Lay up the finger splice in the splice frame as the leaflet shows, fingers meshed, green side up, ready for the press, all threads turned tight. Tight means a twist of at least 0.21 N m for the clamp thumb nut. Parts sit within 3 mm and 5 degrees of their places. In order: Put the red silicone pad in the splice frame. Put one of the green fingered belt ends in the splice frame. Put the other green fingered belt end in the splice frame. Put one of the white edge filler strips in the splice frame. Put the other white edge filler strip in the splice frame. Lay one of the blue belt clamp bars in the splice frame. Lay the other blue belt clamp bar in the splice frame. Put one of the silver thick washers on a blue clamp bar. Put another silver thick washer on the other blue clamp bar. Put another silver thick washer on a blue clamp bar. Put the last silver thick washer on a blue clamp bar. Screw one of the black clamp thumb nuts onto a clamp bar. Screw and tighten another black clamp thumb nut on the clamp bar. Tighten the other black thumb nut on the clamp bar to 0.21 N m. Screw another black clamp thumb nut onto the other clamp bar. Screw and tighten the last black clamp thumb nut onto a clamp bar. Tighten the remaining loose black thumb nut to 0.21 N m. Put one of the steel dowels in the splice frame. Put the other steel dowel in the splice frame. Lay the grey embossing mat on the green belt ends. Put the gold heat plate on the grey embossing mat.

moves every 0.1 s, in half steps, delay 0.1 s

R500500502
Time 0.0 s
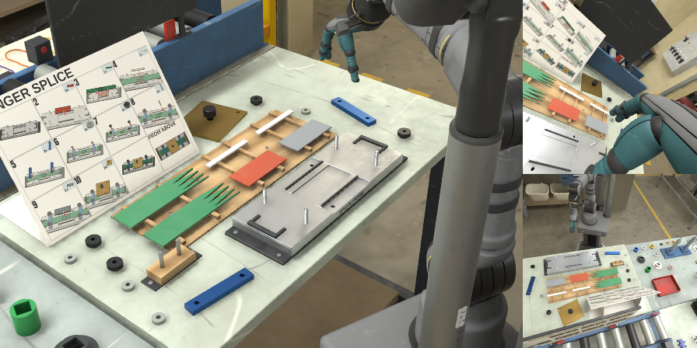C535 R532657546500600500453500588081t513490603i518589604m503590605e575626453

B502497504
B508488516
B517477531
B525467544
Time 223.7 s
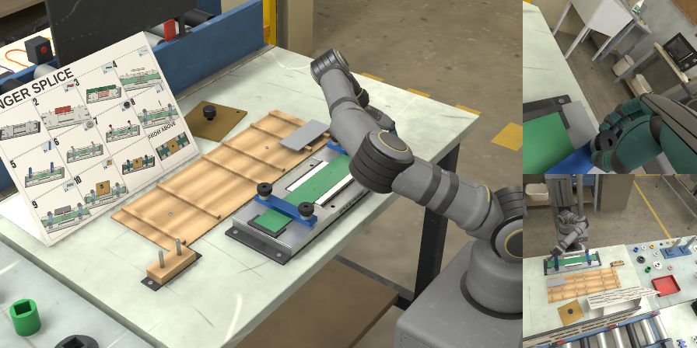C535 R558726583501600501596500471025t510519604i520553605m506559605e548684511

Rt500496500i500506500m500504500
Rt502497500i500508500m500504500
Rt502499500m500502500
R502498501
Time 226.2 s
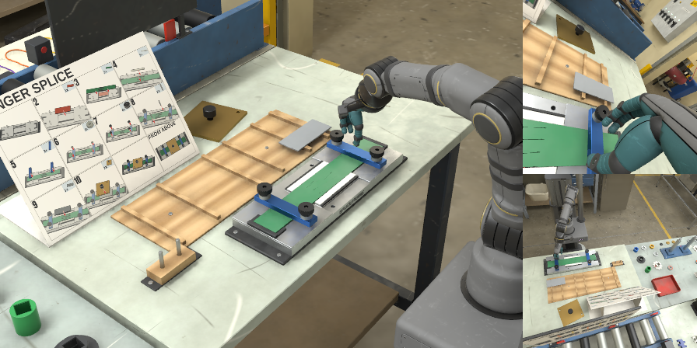C535 R543715581499600500457500590038t513514604i520565606m506565605e597646496

R478506522500372500500
R479502527502372501500e541514634
R479498534501372503500e540532650
R481496543501372503500
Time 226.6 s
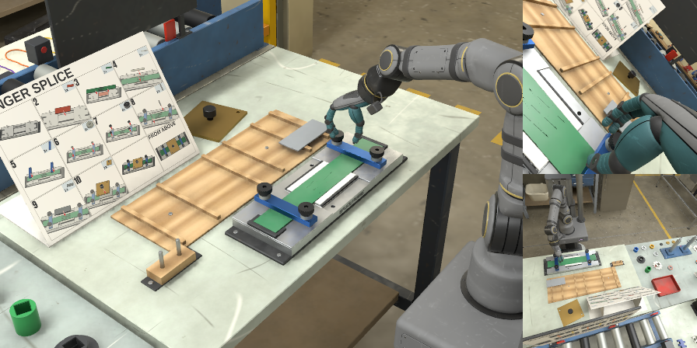C535 R539717584501600499409502541038t513514604i520565606m506565605e605647517

R487498553501376503500
R494504564501382503500
R500510570501396503500
R503516569499412502500
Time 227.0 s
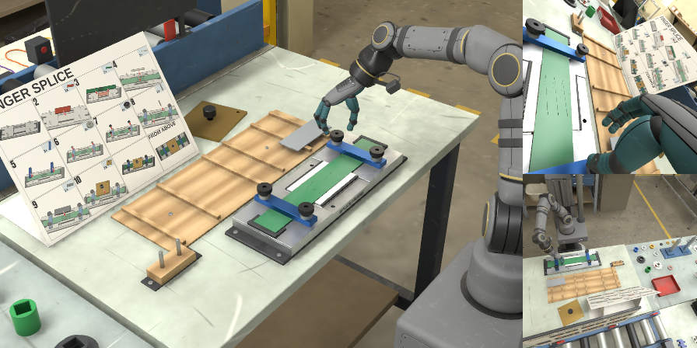C535 R537716592500600500403500475038t513514604i520565606m506565605e607660543

R503520553500438500500
R503522534500464500500
R502518515500482500500
hold
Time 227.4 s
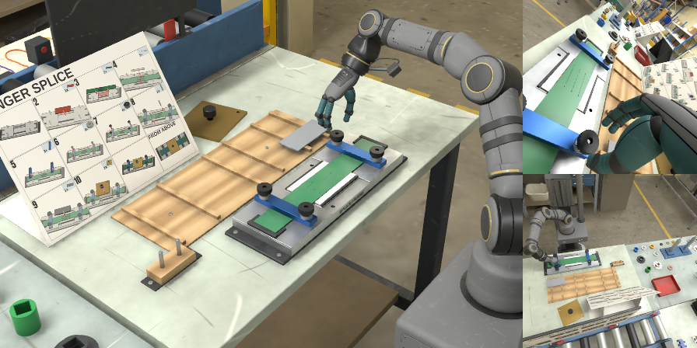C535 R538719600500600500417500445038t513514604i520565606m506565605e602671553

R501504503
hold
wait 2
R500500496
R499504490501500498500
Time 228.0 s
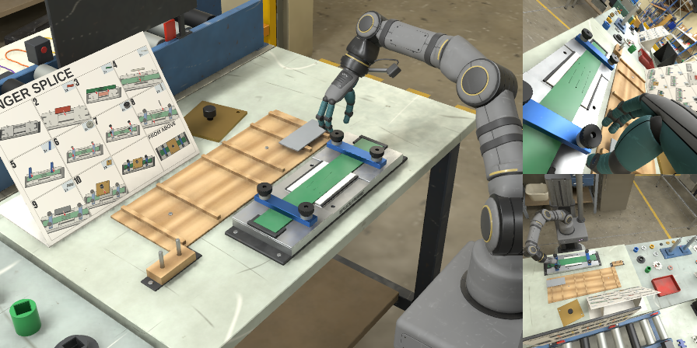C535 R538720601500600499418499442038t513514604i520565606m506565605e601673554

R499508486
R500512484
R501518487
R501522491t500503501i500497500m500497500
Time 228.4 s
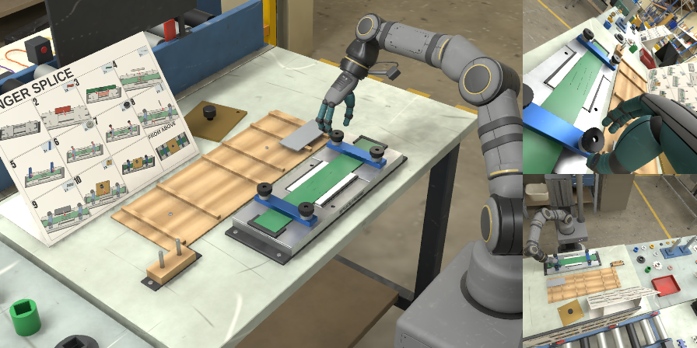C535 R538721598500600500418500442038t513514604i520565606m506565605e603671553

R499522497t500505501i500494500m500495500
R500520500t500505500i500494500m500495500
R500514500t500506500i500494500m500495500
Rt500506500i500494500m500495500
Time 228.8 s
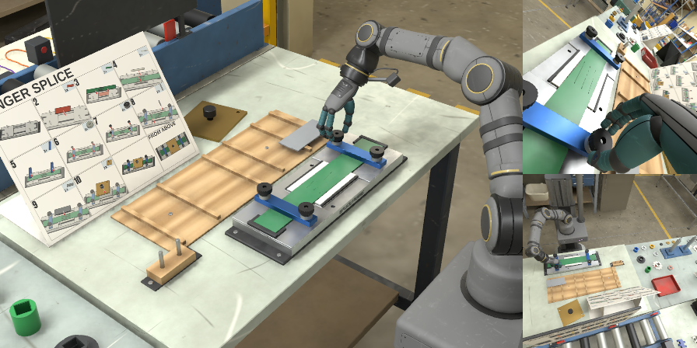C535 R538725598500600500418500442029t513518605i520559606m506560605e603671553

Rt500505500i500494500m500495500
Rt500504499i500497499m500498499
Rt501512497i499494498m499495498
Rt502520494i498491497m499492497
Rt502522493i498490497m499491497
Rt502522493i499489497m500490497
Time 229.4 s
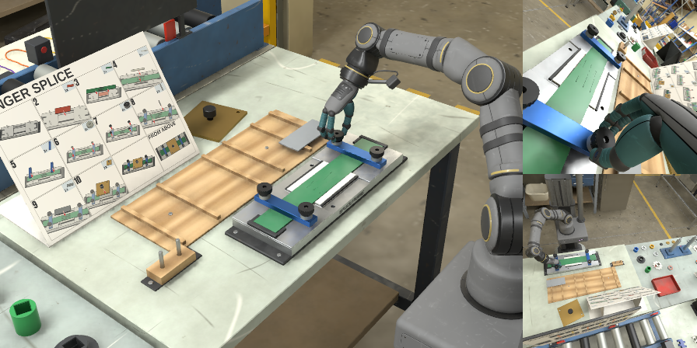C535 R538725598500600500418500442022t513521605i520556606m505557605e603671553

Rm500490496
R498500499
hold
R498500499
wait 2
R498500499502524501500
R498500499502548501500
R498500499502568501500
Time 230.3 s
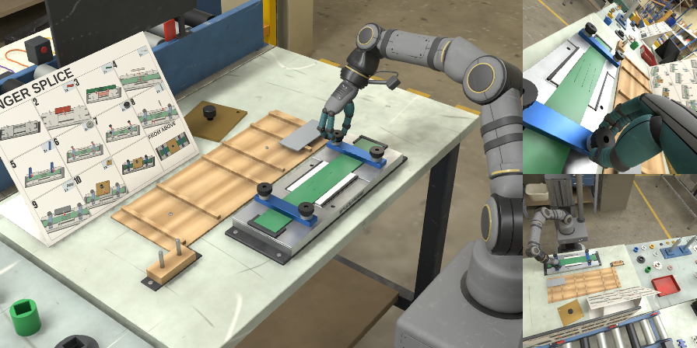C535 R538725598500600500413500450022t513521605i521554605m505556605e605669551

R499500502500576500500
R499500502500580500500t503519494i498492497m500492497
R499500502500580500500t505521493i498492497m500491497
R499500502502580501500t506522493i498491497
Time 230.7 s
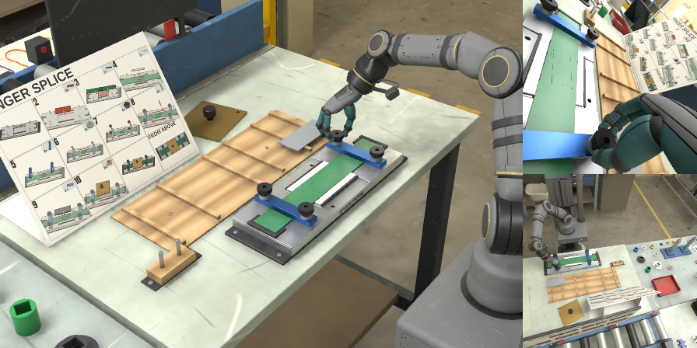C535 R538725597501600500401501484021t510521604i521553605m506556605e607662544

R501500503502580501500t507522493
R501500503502580501500m499490496
R501500503500580500500
R501500503500580500500
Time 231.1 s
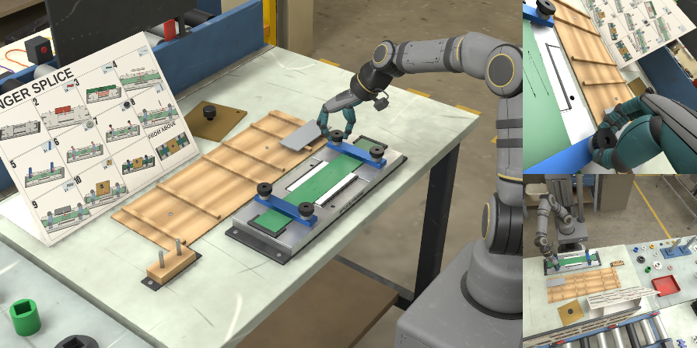C535 R537726597501600500406501533021t510522604i521553605m507557605e606653531

R501500503502580501500t508521493i497491497m498489496
R501500503502580501500
R502500504502580501500
R502500504499580502500
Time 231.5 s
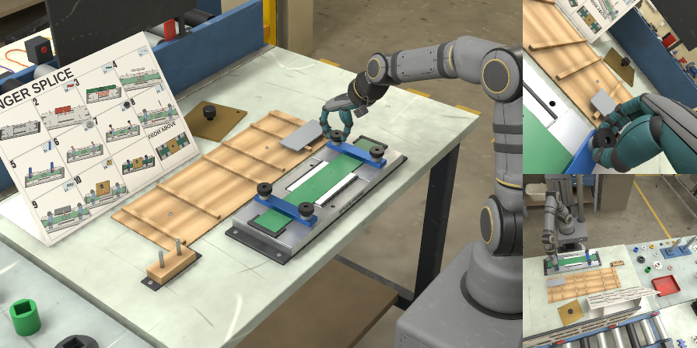C535 R537726597501600500428500569021t511523604i520554605m505557605e600649522

R503500502499578502500
R503498502502566501500
R503498502503550499500t507520493
R503498502503538499500
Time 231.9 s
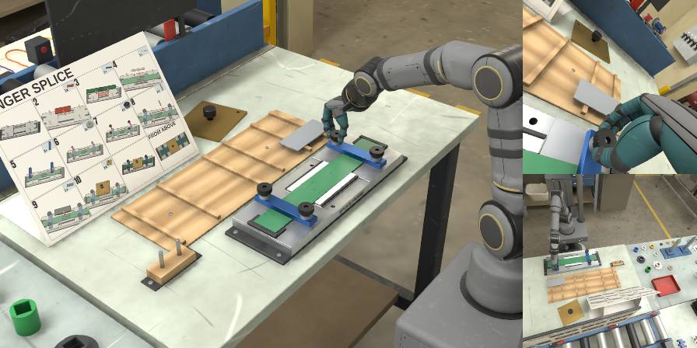C535 R537726597500600500455500589020t511523604i520554605m505557605e597649519

R505498503501532498500
R505498503500530500500
R505498503500528500500
R505500503498528499500
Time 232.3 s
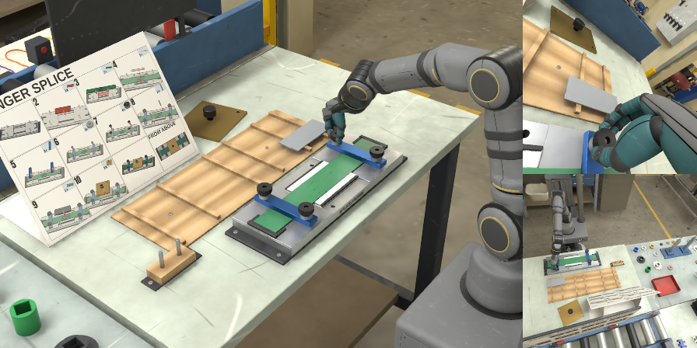C535 R537726597499600501473499596020t513523604i520554605m505557605e595649518

R503500502499528497500
R503500502499528497500
R504498500501528498500
R506498501500528500500
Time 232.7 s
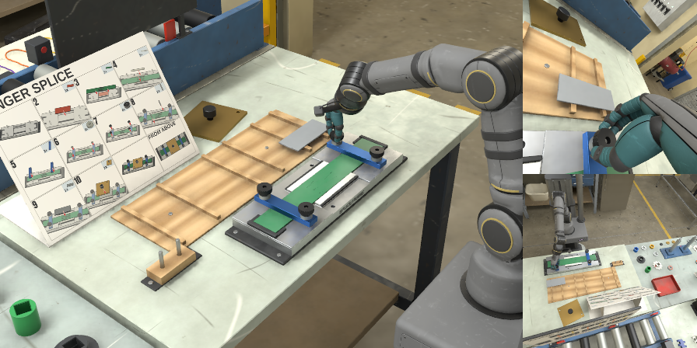C535 R537726598500600501485499599020t513523604i520554605m505557605e593649518

R504500500500530500500
R504500500498544499500
R504500500499560497500
R504500500499572497500
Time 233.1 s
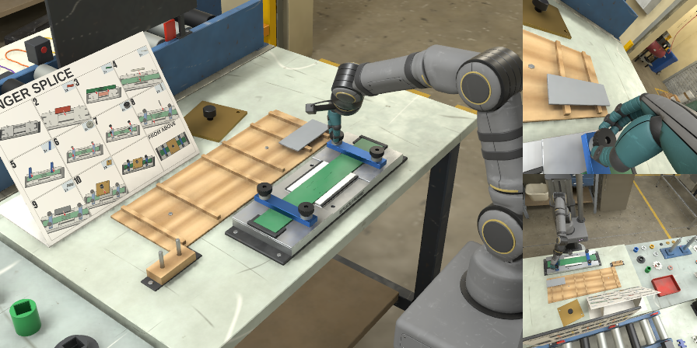C535 R537726598499600501508500600020t513523604i520554605m505557605e590650519

R504500500499578497500
R505498499498582499500
R505498499498582499500
R505500499501582498500
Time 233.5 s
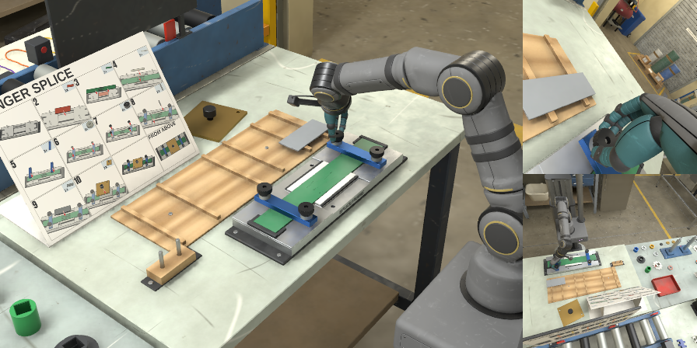C535 R537726598499600500548500588020t513523604i520554605m505558605e582654523

R507500497501580498500
R507500497499566497500
R505498496498550499500
R505498496498538499500
